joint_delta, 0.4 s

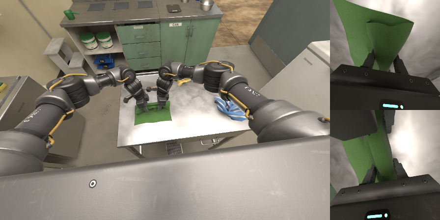R joints 70 4 -96 59 -66 -2 55, 539 -18 859, -8 21 -97, 100 -1 -9, 46. L joints 68 11 -92 65 -68 -6 51, 537 66 859, -8 -21 -97, 100 -1 -8, 46. Torso joints 858. Base. Head -7 60. Camera 116 -8 1537, 49 -6 -87, -12 -99 0

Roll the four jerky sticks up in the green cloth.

R500499500498500501499494 L500501500503500499501494 B500500500
